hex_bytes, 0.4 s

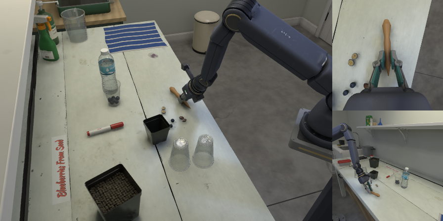R 73 750 903, -30 82 49, 85 0 52, 15. Camera 771, 0 67 74, 100 0 0

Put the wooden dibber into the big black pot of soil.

800800800800800800858
